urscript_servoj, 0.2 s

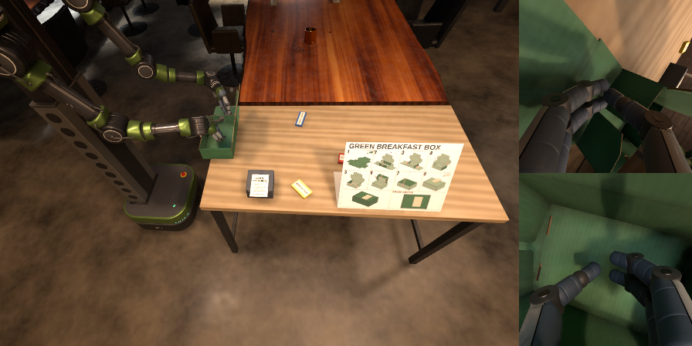R joints -11 16 72 52 -81 66, 592 -3 854, 30 27 -92, 39 -91 -14, 9, tips 0 -14 145, 12 13 146, -12 11 147. L joints 19 12 59 94 -73 76, 602 186 841, 39 -63 -67, 47 -49 74, 0, tips 0 6 145, 12 -5 147, -12 -4 147. Torso joints 707. Base. Camera 938 -889 1817, -11 56 -82, 99 8 -7
servoj([-0.1939, 0.2776, 1.2586, 0.9113, -1.4187, 1.1440]) # right
rq_move(236) # right
set_thumb([0.000, -0.014, 0.145]) # right
set_index([0.012, 0.013, 0.146]) # right
set_middle([-0.012, 0.011, 0.147]) # right
servoj([0.3384, 0.2056, 1.0231, 1.6373, -1.2703, 1.3253]) # left
rq_move(255) # left
set_thumb([0.000, 0.006, 0.145]) # left
set_index([0.012, -0.005, 0.147]) # left
set_middle([-0.012, -0.004, 0.147]) # left
set_torso([0.707])
set_base([0.000, 0.000, 0.0000])

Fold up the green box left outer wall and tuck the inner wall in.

rq_move(254) # right
set_thumb([0.000, -0.010, 0.146]) # right
set_index([0.012, 0.009, 0.146]) # right
set_middle([-0.012, 0.006, 0.147]) # right
set_thumb([0.000, -0.012, 0.135]) # left
set_index([0.012, 0.009, 0.140]) # left
set_middle([-0.012, 0.010, 0.140]) # left
